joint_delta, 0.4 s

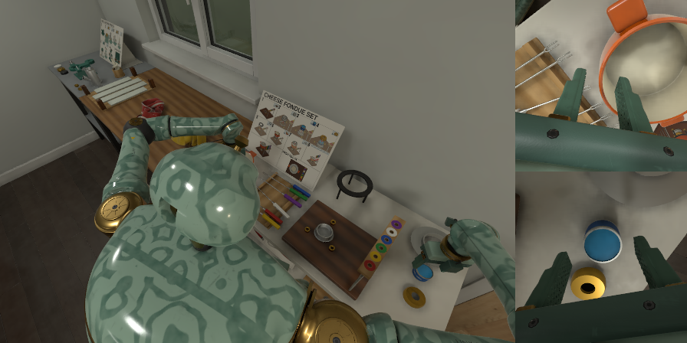R joints 116 76 -124 93 118 -84 19, 456 -496 67, 1 1 -100, 34 -94 -1, 70. L joints 104 46 -101 100 -118 98 -37, 512 236 115, -1 0 -100, 87 50 -1, 34. Torso joints 276. Base. Camera -14 -175 824, 57 34 -75, 47 -88 -4

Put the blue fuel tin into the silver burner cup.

R459494497489475553477500
